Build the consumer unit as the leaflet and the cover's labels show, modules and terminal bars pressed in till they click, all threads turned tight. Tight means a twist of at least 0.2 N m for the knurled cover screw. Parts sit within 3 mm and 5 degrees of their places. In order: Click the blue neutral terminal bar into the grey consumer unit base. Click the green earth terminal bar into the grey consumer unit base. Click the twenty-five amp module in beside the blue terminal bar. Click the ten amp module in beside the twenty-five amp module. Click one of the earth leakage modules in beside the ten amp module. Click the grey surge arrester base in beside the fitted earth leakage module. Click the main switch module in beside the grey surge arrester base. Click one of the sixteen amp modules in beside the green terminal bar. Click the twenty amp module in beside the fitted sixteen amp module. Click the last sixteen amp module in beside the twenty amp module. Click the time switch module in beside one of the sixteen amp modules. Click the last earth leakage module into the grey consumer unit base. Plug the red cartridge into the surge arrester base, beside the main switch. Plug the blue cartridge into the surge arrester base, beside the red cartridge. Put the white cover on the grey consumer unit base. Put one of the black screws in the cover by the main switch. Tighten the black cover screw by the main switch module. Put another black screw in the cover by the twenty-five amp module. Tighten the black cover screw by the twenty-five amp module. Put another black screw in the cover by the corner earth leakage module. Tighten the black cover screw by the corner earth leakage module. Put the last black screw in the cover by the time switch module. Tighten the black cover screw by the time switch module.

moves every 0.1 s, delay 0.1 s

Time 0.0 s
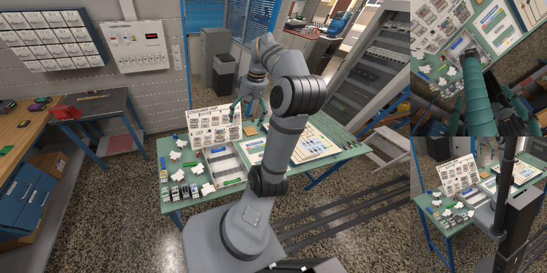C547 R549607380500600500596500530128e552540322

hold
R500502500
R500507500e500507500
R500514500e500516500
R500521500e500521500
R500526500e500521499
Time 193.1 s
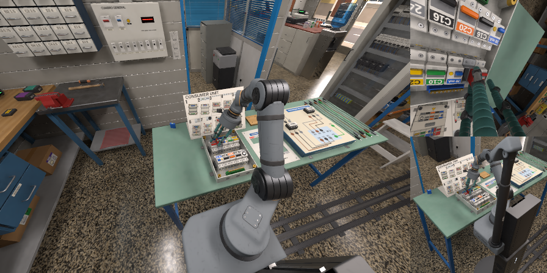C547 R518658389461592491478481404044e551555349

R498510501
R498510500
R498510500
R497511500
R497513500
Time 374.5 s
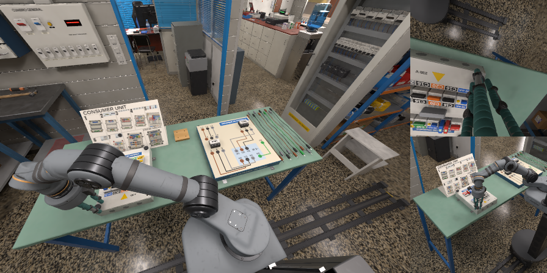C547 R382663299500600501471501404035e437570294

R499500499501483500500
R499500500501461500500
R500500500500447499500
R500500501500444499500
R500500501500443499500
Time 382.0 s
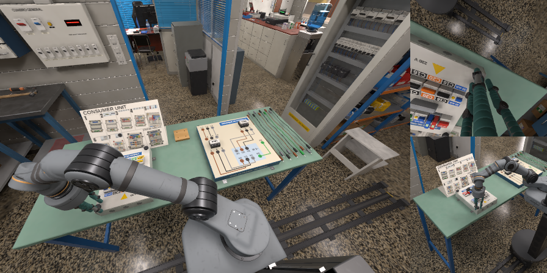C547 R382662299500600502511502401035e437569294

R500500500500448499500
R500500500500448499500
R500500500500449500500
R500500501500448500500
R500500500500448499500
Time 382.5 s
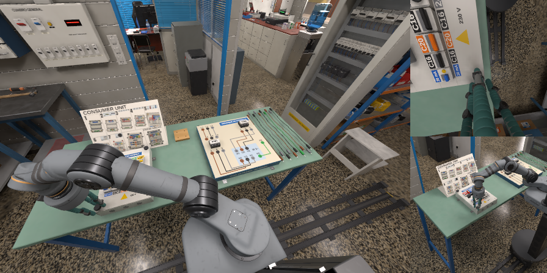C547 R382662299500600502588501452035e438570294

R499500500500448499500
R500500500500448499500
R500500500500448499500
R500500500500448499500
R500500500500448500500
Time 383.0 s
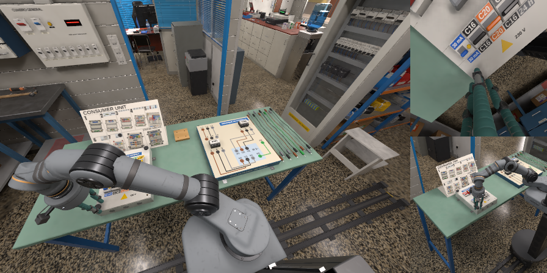C547 R381662299500600502589499545035e437571295

R500500500500449500500
R500500500501449499500
R500500500501448499500
R500500500500451499500
R500500500500469499500
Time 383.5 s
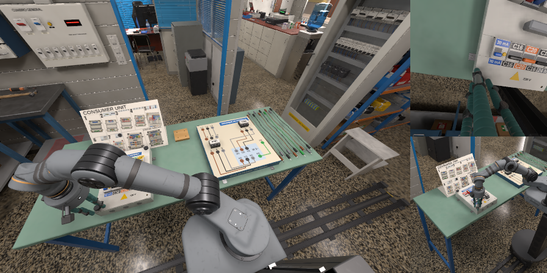C547 R382662299499600502515498599035e438571296

R500500500
hold
R500500500500500500476
hold
hold
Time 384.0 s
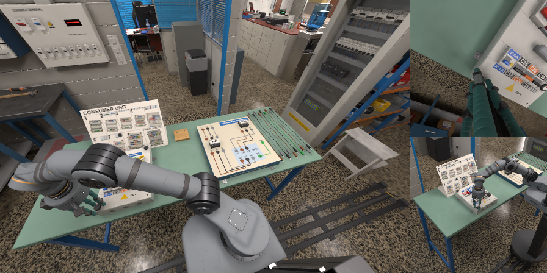C547 R381662299500600502497498600032e438571295

hold
hold
hold
hold
hold
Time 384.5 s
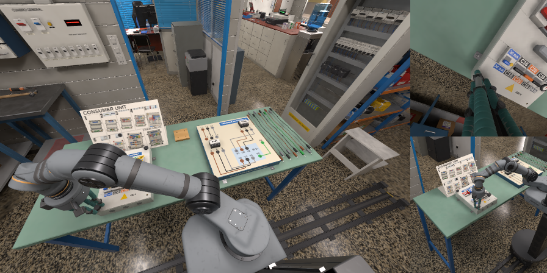C547 R382662299500600502497498600024e438571295

hold
hold
R500500500500522501500
R500500500500544501500
R500500500499553501500
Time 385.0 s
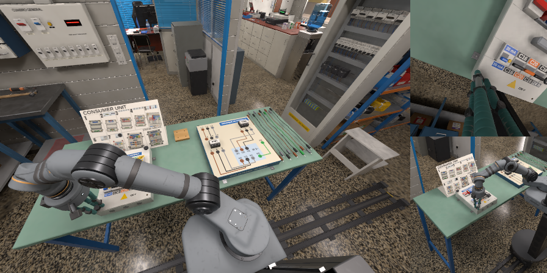C547 R382662299500600502519498598024e438571295

R500500500499553501500
R500500500500553502500e501502502
R500500500500552502500
R500500501500545502500
R500500501500538501500
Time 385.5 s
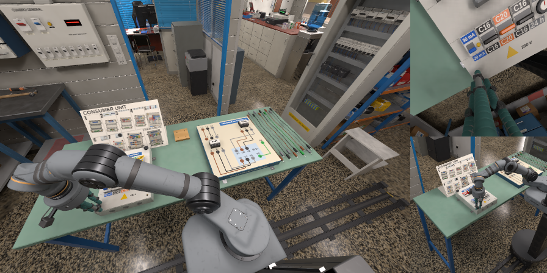C547 R382663299501600502594499534024e438572295

R500500501500535501500
R500500501500534502500
R500500501500534502500
R499500501500533501500
R500500500500500500500
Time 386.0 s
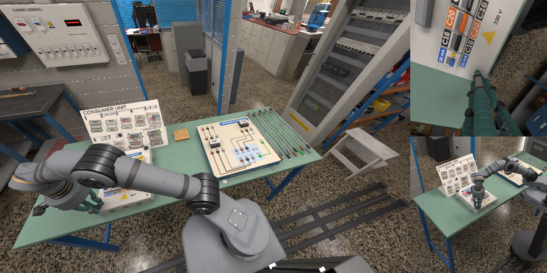C547 R382663299501600502598500479024e438571295

hold
hold
hold
hold
R500500500500501500500
R500500500500507500500
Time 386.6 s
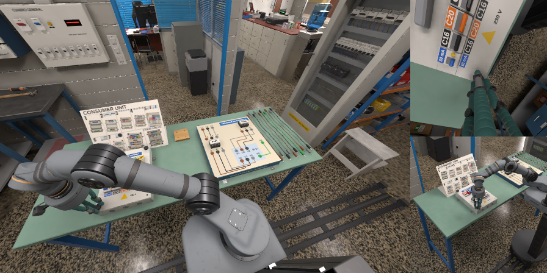C547 R382663299500600502599500484024e438571295

R500500500500513500500
R500500500500511500500
R500500500500506500500
hold
hold
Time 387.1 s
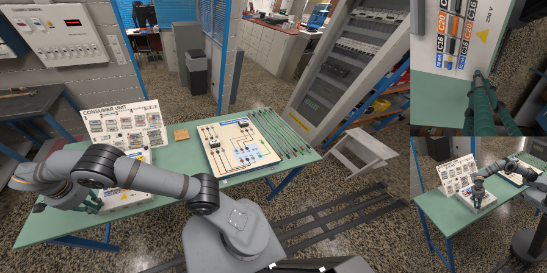C547 R382663299501600502596500472024e437571295

R500500500500501500518
hold
hold
R500500500
hold
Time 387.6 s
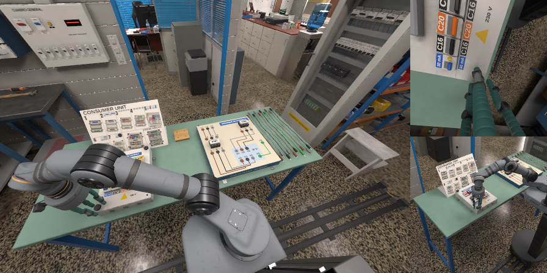C547 R382663299501600501596500471042e437571295

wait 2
R500497500
R500493500
R501488501
R502484503
R507483509500502500500
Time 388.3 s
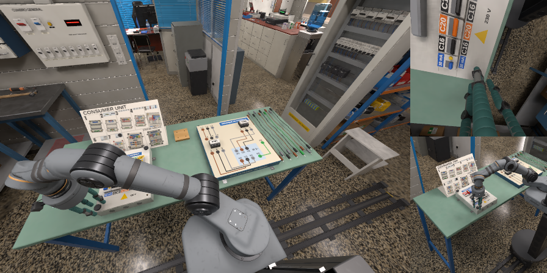C547 R382659300500600502596500471042e439569295

R512483516500504500497
R519486526501505500500
R525490533501506501500
R531495541501508501500
R534498546501510500500
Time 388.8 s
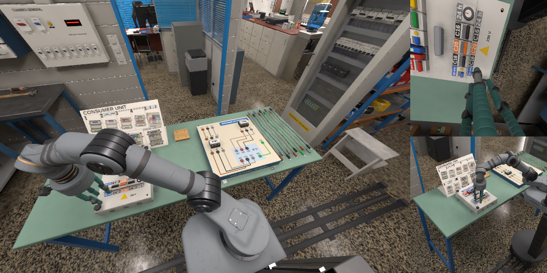C547 R391652312499600503593502463039e450560304

R536499549501510500500
R536500549501510500500
R537500550501510500500
R537500550501510501500
R537500551502510501500
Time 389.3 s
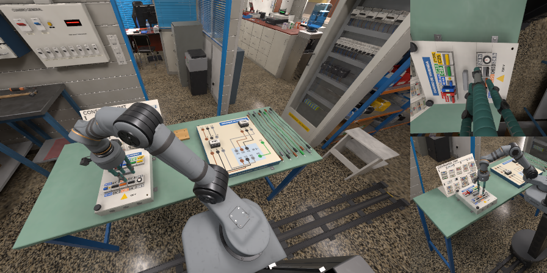C547 R411651338499600505584504446039e465554318

R538500551502510500500
R537500550501510500500
R537500550501510501500
R537500550502510501500
R537500550502510501500
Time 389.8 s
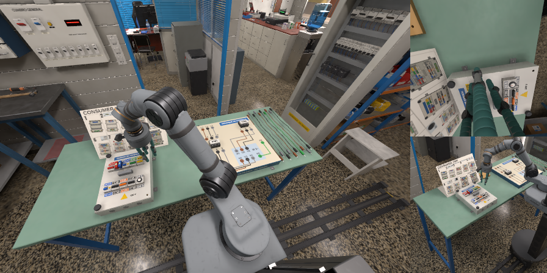C547 R431651365498600507573507432039e478552331

R536500550501510501500
R537500550501510501500
R537500550502510501500
R537500550502510501500
R537500550502510501500
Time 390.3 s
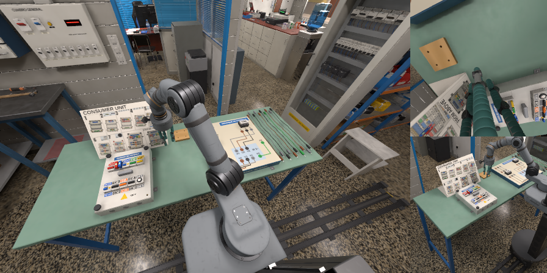C547 R451651391497599510559510420039e489554344

R537500551502510502500
R537500550501510502500
R537500550501510501500
R536503549502510501500
R534507547502509502500
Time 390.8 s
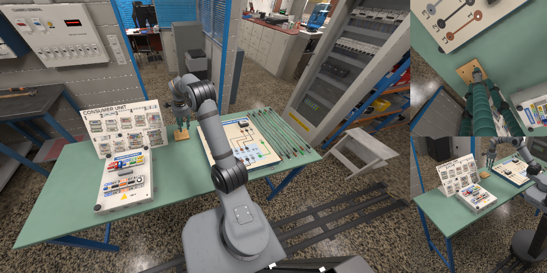C547 R472651418497599512542512410039e499563359

R532512544502509502500
R529516540502509501500
R523518533502507501500
R517517525502505501500
R511514516501504501500
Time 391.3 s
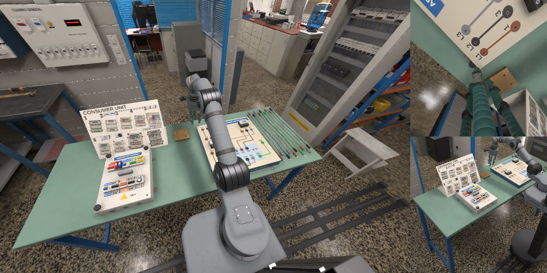C547 R487659438496599514528514405039e506578372

R507510510
R503505506501501500500
R501502502
hold
hold
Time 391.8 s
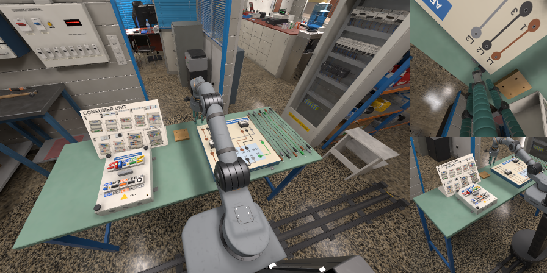C547 R490663442496599515525515404039e507581374

hold
hold
hold
R500501501
R500503502
R500505502500499500500
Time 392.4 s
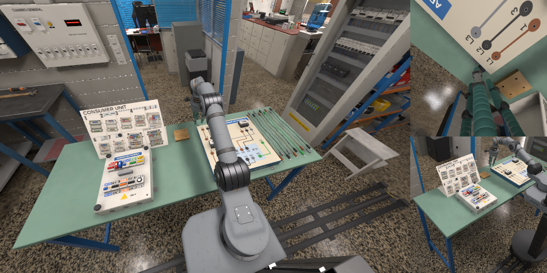C547 R490663442496599515525516404039e507582374

R500505502
R500505502
R500505501
R500505501
R500505501
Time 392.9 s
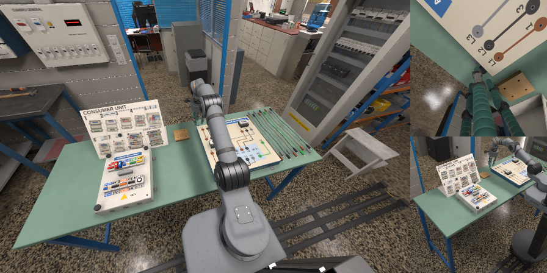C547 R490666443496599515526516405039e507584375

R500506501
R500506500
R500506500
R499505501
R499505501
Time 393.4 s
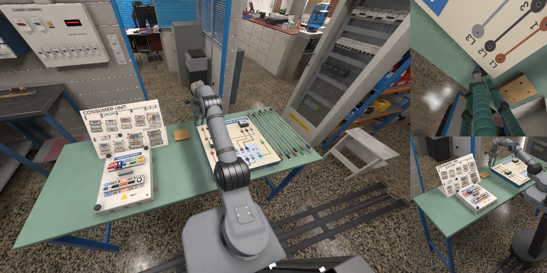C547 R490669443496599515526516405039e507585376

R500505501
R500505501
R500505501
R500505501
R500505500
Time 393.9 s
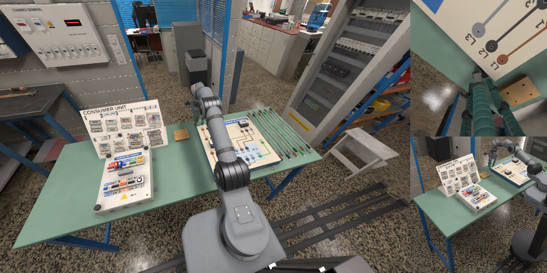C547 R490672444496599515526516405039e506587376

R500504499
R500503499
R500503499
hold
hold
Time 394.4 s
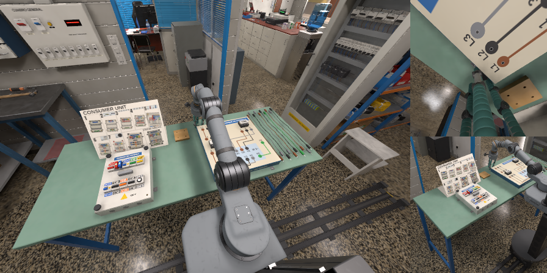C547 R490674443496599515526516405039e506587376

hold
R501500499
hold
R501500499
hold
R500500500500500500478
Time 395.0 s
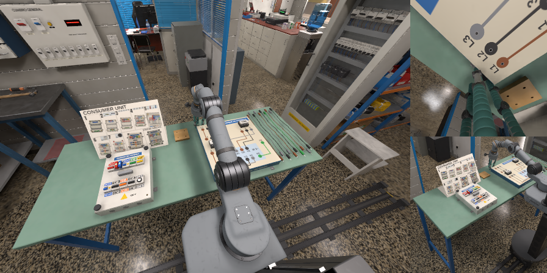C547 R490674443496599515526516405039e507586376

hold
hold
hold
hold
hold
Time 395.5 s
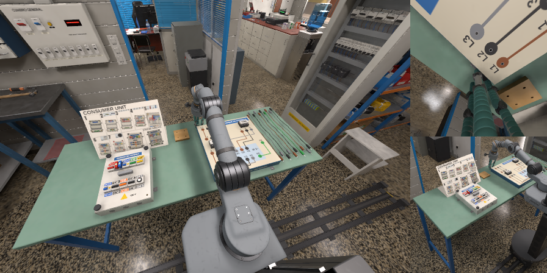C547 R490674443496599515526516405030e507586376

hold
hold
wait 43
R500498501
R500494502
R500489502
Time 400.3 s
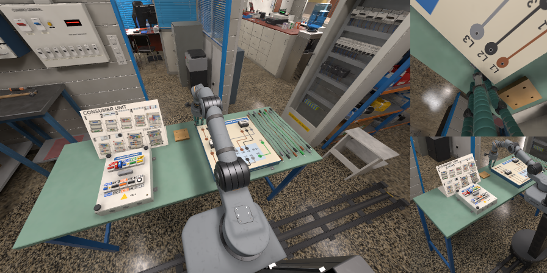C547 R490673443496599515526516405030e507586376

R499485501
R499482500
R500483500
R500487500
R500493500
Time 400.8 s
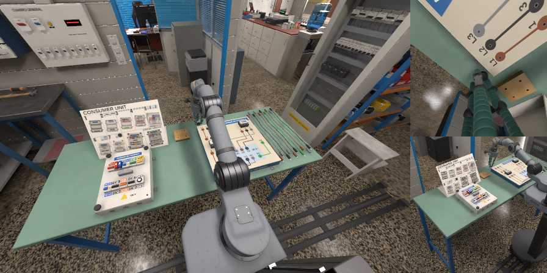C547 R490665444496599515526516405030e507585376

hold
hold
hold
hold
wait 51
R498495496500496499500
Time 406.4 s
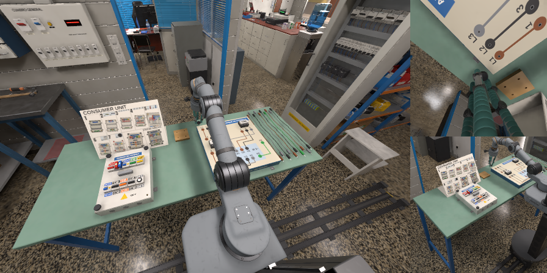C547 R490664444496599515526516405030e507585375

R496491491500492498500
R493486483500485497500
R489484475499479496500
R485482465498471495500
R481484456498465494500
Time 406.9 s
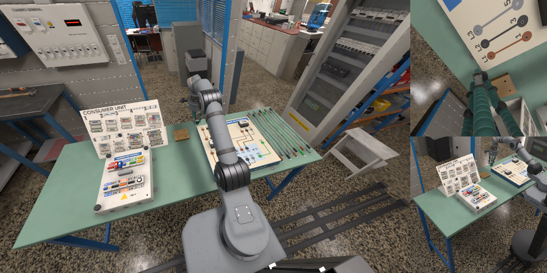C547 R485657433497599514556513418030e505572368

R479488450498461494500e496469472
R477493446497458493500
R477498445496457493500
R476500444496458494500
R475501443496457495500
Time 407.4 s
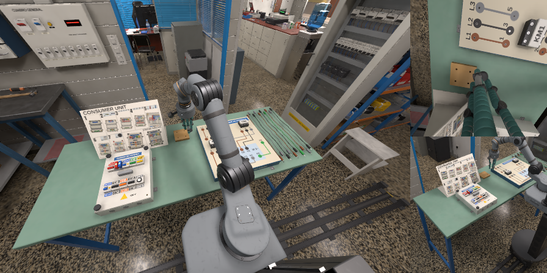C547 R473653405500600509598502480030e501557352

R475500444495457495500
R476500444495457496500
R475501444495457496500
R475501444495457496500
R475500444495457497500
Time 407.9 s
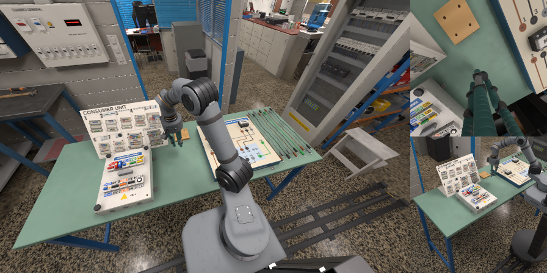C547 R459653376503600503582496557030e495551338

R475500444494457498500
R476500444494458498500
R476500444494457499500
R475500443494457499500
R475500444493457500500
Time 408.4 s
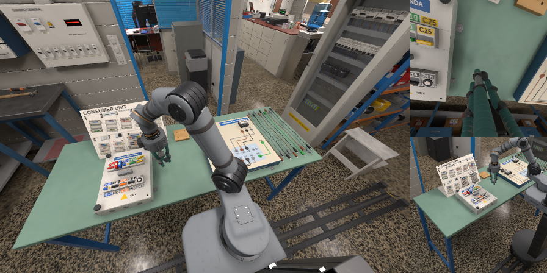C547 R446653346506600497516502599030e487549326

R475500445493457500500
R477500448493460501500
R478500450493462501500
R482500458494468501500
R486500467496475501500
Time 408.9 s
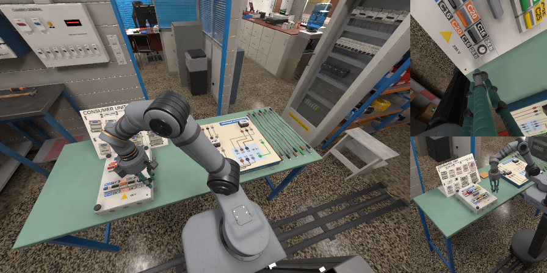C547 R434653319510599491447513584030e476550315

R491500478497483501500
R494500487498489501500
R497500494498495501500
hold
hold
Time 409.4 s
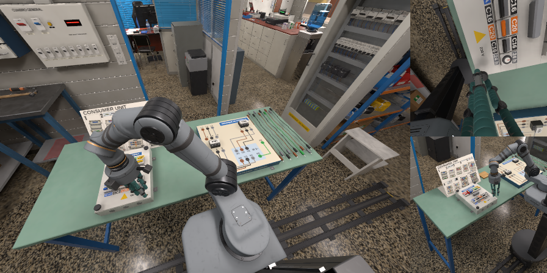C547 R431653312510599489432515572030e474551312

hold
hold
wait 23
R501502500
R503504499
R505506498501500499500
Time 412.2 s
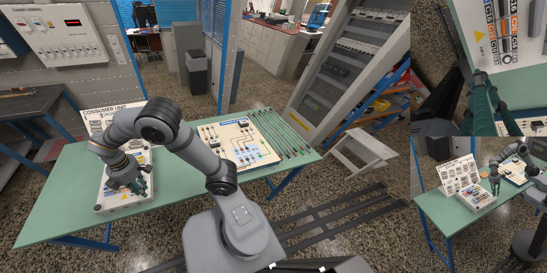C547 R432654312510599489433515572030e474551313

R506507498
R505508498500500499500
R504508499
R503506499
R501503500
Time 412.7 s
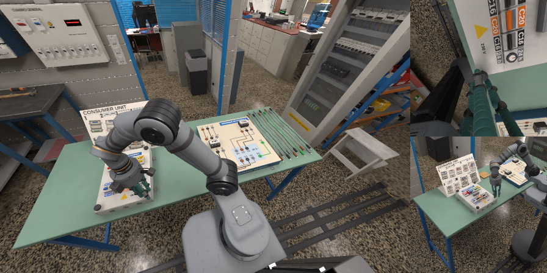C547 R434658311512599490433515572030e474552312

R500501500
hold
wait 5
R499501499500500499500
R499503499
R499504499
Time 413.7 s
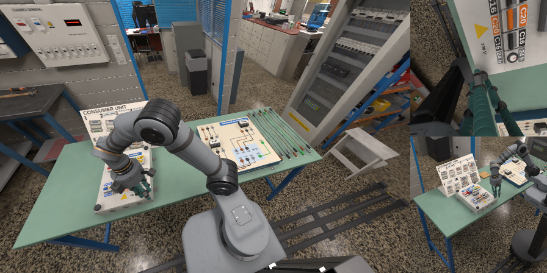C547 R434658311512599490433516572030e472552312

R500505500
R500500500
hold
hold
hold
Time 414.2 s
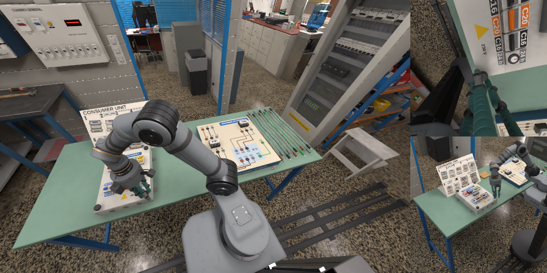C547 R434659311513599490433516572030e472552312

hold
hold
hold
R501500500
hold
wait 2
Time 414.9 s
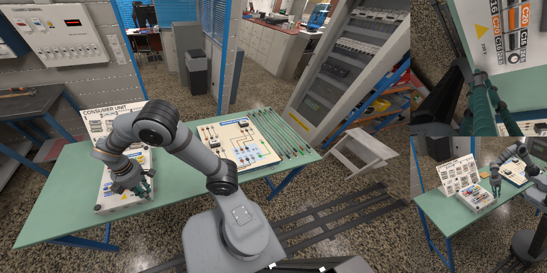C547 R434659311512599490433516572030e472552312

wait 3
R500501500
hold
R500502500
hold
R500502500
hold
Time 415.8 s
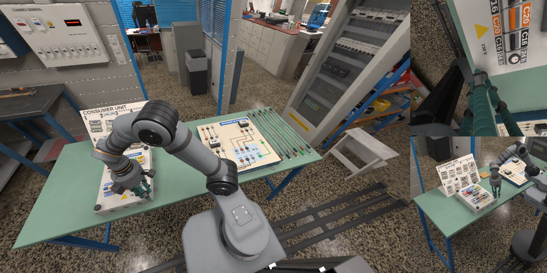C547 R434660311513599490433516572030e472553312

R500501500
R500501500
R500502500
hold
R500501500
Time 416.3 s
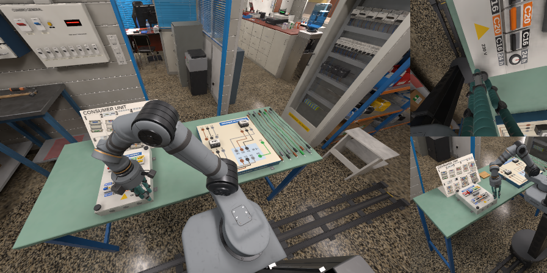C547 R434661311512599489433516572030e472553313

R499501500
R499502500
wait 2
R500502500
hold
R499501500
R498501500
R499501500
R499502501
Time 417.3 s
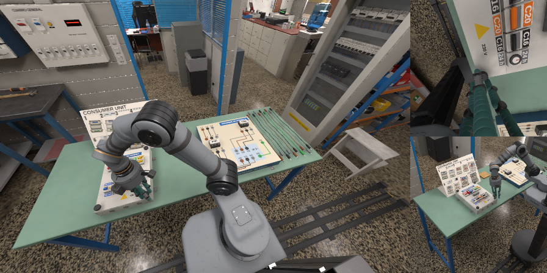C547 R434661311512599490433516572030e471553312

hold
R500501501
hold
R501501501
R501502500
R501502499
R500501499
hold
R500501498
R499502498
hold
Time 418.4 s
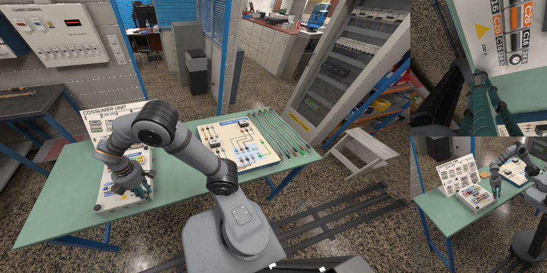C547 R434661311512599490433516573030e471553312

R498501499
R497501499
hold
R497502500
hold
R498501501
R499501501
R500501501
R500502501501500500500
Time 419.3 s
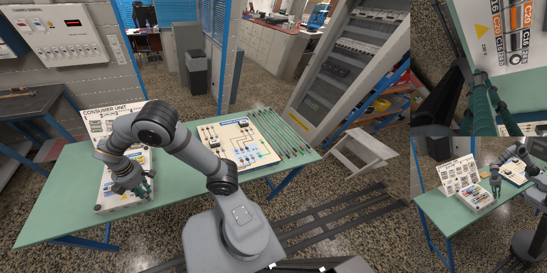C547 R434661311512599490433516573030e471553313

R501502500
R501501500
hold
hold
R502502501
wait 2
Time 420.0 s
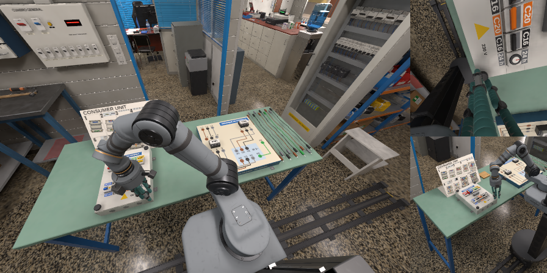C547 R434661311512599490433515573030e472553312

R504501501
R505501502
R505502501500501499500
hold
R504502501500500499500
R503502500
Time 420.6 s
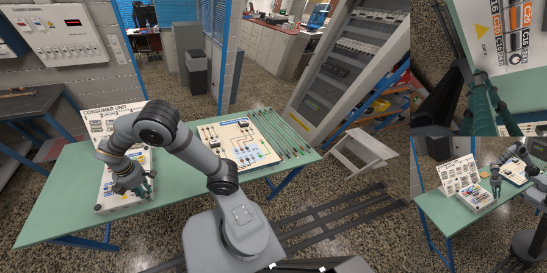C547 R434661311511599490433515573030e473552312

R502502500500499499500
R501502500
R500502500
R499502500
hold
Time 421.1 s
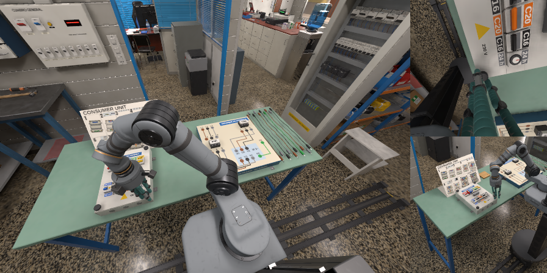C547 R434661311512599490432515572030e472553312

R499501500
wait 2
R500502499
hold
R500501498
R500501497
R501502496
R501501495
R500501494
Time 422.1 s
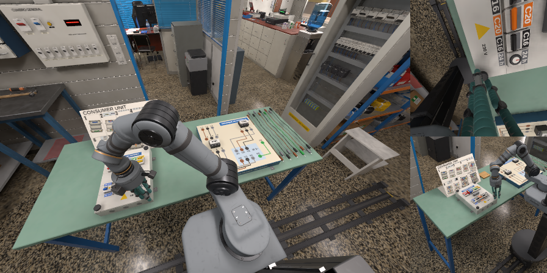C547 R434661310512599491432515572030e472553312

hold
R500502495
R500502497
R500501498
R500501499
R500501500
R500502501500501499500
